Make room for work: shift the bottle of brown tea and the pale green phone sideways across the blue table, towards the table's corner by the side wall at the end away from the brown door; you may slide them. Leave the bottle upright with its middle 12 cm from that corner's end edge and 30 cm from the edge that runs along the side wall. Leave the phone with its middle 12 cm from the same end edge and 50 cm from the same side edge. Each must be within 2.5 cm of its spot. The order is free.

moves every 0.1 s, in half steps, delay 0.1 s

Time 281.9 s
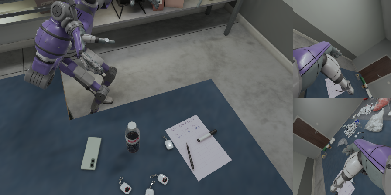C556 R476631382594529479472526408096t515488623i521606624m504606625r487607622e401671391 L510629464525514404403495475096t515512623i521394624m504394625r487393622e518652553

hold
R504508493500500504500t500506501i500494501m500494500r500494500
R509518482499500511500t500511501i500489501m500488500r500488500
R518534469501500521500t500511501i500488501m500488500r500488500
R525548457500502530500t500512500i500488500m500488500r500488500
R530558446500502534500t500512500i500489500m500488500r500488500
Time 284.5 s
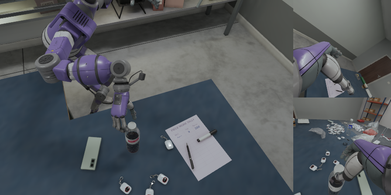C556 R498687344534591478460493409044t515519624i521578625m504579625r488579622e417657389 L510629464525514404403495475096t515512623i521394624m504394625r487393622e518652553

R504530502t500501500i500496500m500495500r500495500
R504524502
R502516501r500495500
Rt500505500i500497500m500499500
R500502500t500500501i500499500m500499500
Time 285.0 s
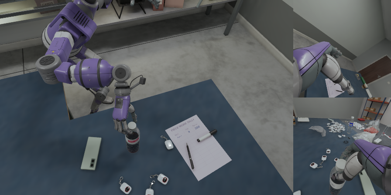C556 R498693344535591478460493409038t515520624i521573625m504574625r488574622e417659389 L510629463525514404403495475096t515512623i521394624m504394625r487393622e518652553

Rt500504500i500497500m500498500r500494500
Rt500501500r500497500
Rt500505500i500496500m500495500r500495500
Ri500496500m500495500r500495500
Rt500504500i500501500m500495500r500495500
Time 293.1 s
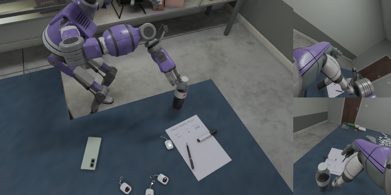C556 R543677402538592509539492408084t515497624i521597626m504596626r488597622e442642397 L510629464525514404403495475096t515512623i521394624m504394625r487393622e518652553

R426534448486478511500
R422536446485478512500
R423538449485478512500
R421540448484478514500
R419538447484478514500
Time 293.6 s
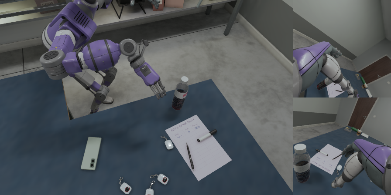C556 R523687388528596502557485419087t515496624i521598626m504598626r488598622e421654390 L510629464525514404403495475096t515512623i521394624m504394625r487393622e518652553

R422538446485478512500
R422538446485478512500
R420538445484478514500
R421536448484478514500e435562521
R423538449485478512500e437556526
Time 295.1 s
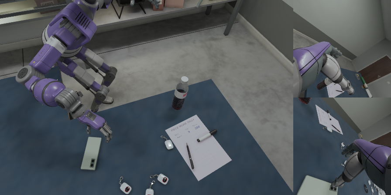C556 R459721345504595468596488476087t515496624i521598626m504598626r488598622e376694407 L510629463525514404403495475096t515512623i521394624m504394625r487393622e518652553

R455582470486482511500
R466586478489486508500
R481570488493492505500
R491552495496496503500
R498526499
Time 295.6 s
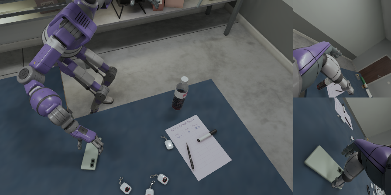C556 R448741338502591458599494492087t515496624i521598626m504598626r488598622e373699411 L510629463525514404403495475096t515512623i521394624m504394625r487393622e518652553

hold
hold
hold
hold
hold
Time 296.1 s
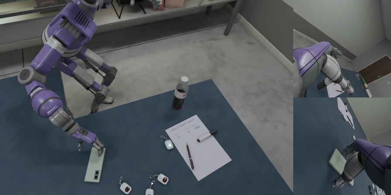C556 R448745337502591458600495492087t515496624i521598626m504598626r488598622e374700412 L510629463525514404403495475096t515512623i521394624m504394625r487393622e518652553

hold
R507498486
R516496465
R527492440499502502500
R531492426
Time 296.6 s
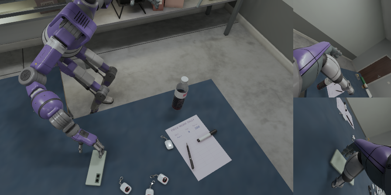C556 R449744334502591458600495492087t515496624i521598626m504598626r488598622e376700409 L510629464525514404403495475096t515512623i521394624m504394625r487393622e518652553

R526508437
R517528459
R506534483
R503526495
R499514502e498496499
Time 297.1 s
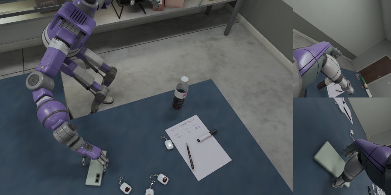C556 R455748321501591458600495492087t515496624i521598626m504598626r488598622e389697401 L510629463525514404403495475096t515512623i521394624m504394625r487393622e518652553

Re498496499
R500500500
R500502500t500503500i500499500m500498500r500498500
Rt500505500i500497500m500496500r500496500
Rm500496500
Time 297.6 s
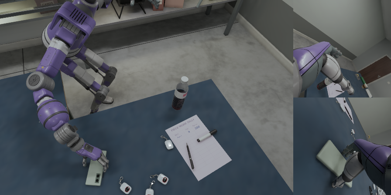C556 R455750321501590457600495492086t515496624i521598626m504597626r488597622e389697401 L510629463525514404403495475096t515512623i521394624m504394625r487393622e518652553

Rt500505500i500497500m500496500r500496500
Rt500505500i500497500m500495500r500496500
Rt500505500m500495500r500496500
Rt501505500i500497500m500495500r500496500
Rt501505500i500497500m500495500r500496500
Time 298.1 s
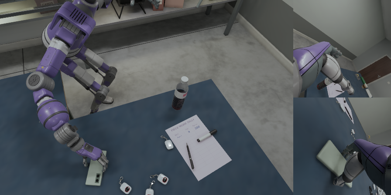C556 R455750321501590457600495492073t514503624i521593626m504590626r488591622e389697401 L510629464525514404403495475096t515512623i521394624m504394625r487393622e518652553

Rt501505500m500495500r500496500
Rt501505500i500497499m500495499r500496500
Rt500505500m500500499r500495500
Rt501500500i500496500m500501500r500495500
Rt501508500m500498500r500498500
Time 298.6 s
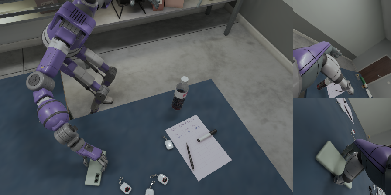C556 R455750321501590457600495492065t515507624i521589625m504585625r488585622e389697401 L510629464525514404403495475096t515512623i521394624m504394625r487393622e518652553

Rt501517499i499492501m500494500
Rt502525497i499488500m500492499
Ri499487500
Rt501524497i500485499m500491499r500499500
hold
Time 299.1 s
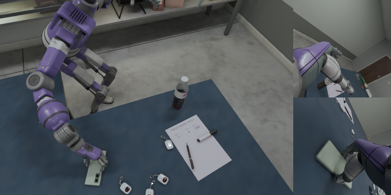C556 R455750321501590457600495492062t515510624i521589625m504585625r488582622e389697401 L510629464525514404403495475096t515512623i521394624m504394625r487393622e518652553

hold
R509500509m501491499r500499500
R518500521
R532500539
R542500553
R551500562
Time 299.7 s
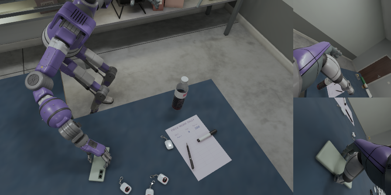C556 R460750327501590457600495491062t515510624i522588625m504585625r488581622e387697401 L510629463525514404403495475096t515512623i521394624m504394625r487393622e518652553

R557500568
R560500571
R558500571
R559500569
R559502569
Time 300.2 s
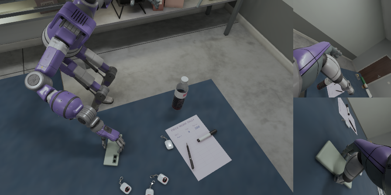C556 R475750345501590457600495491062t515510624i522588625m504585625r488581622e386697402 L510629463525514404403495475096t515512623i521394624m504394625r487393622e518652553

R558502571
R558502571
R560502571
R557502568
R556502570
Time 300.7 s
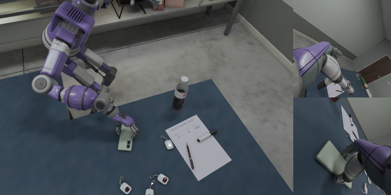C556 R491750364501590457600495491062t515510624i522588625m504585625r488581622e393701401 L510629464525514404403495474096t515512623i521394624m504394625r487393622e518652553

R558502571
R558502571
R557502568
R555502564
R548502559
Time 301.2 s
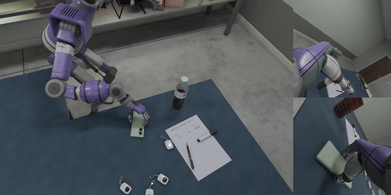C556 R506750382501590457599495491062t515510624i522588625m504585625r488581622e405708401 L510629464525514404403495474096t515512623i521394624m504394625r487393622e518652553

R534502543
R524502528
R511502513
R504502505
hold
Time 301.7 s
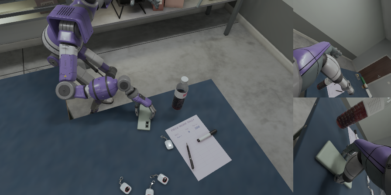C556 R513750391501590457600495491062t515510624i522588625m504585625r488581622e415715404 L510629464525514404403495475096t515512623i521394624m504394625r487393622e518652553

hold
Rt501518498i499489500m500493499
Rt500506500i500496500m500498500
Rt500499500i500501500m500501500r500501500
Rt500499500i500501500m500502500r500502500
Rt500498500i500502500m500503500r500503500
Rt500498500i500502500m500504500r500503500
Rt501493500i500505500m501506500r500507500
Rt501492500m501505500r500508500
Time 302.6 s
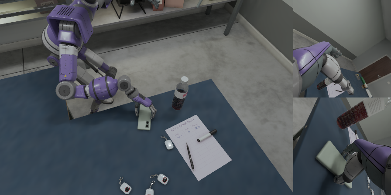C556 R513750391501590457600495492067t514507624i521592625m503588625r488584622e415715404 L510629464525514404403495475096t515512623i521394624m504394625r487393622e518652553

Ri500501500m500503500
Rt502495500i500498500
R500498500t502493499i499500500m500503500r500505500
R500490500t502488499i500507500m500509500r500510500
R500476500t501485497i500512499m500514500r500514500
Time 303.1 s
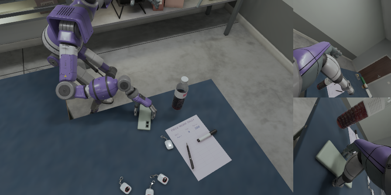C556 R513750391501591457600496492082t515497624i521594625m504593625r488594622e415715404 L510629464525514404403495475096t515512623i521394624m504394625r487393622e518652553

R499456506t500492499
R499442515i500505499
R499434524t499501501
R500430531
R501444528
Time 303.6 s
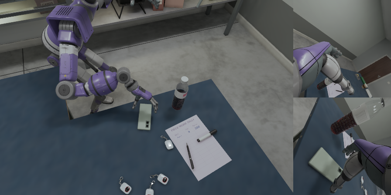C556 R513736395501590457600495492096t515486623i521606624m504606625r488606622e417711402 L510629463525514404403495475096t515512623i521394624m504394625r487393622e518652553

R501462521
R499482511
hold
R500500500
hold
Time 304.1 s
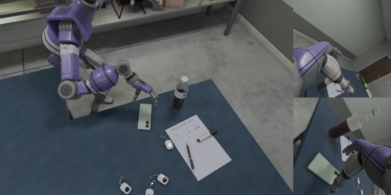C556 R513729398501590457600495492096t515487623i521606624m504606625r488606622e420710401 L510629463525514404403495475096t515512623i521394624m504394625r487393622e518652553

hold
hold
hold
hold
hold
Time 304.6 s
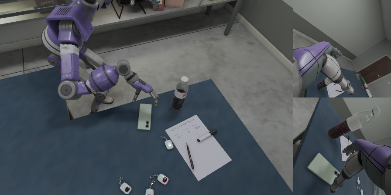C556 R513729398501590457600495492096t515487623i521606624m504606625r488606622e421710401 L510629463525514404403495475096t515512623i521394624m504394625r487393622e518652553

done
